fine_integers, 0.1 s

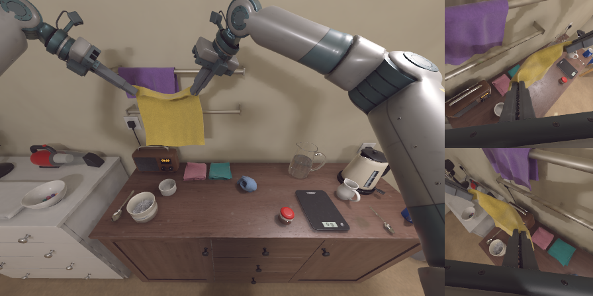R 694 101 663, 36 58 -73, 55 -76 -34, 3. L 695 324 662, 37 -58 -73, -54 -77 34, 3. Base. Head 0 35. Camera 144 2 801, 82 0 -58, 0 -100 0
69447,10080,66281,-24453,-6219,-7236,299,69478,32370,66190,24505,-6109,7223,294,0,0,0,3,6098

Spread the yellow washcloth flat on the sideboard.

69933,7491,63881,-24518,-6119,-6890,389,69963,29787,63871,24556,-6002,6878,385,8,-2,0,-15,6096
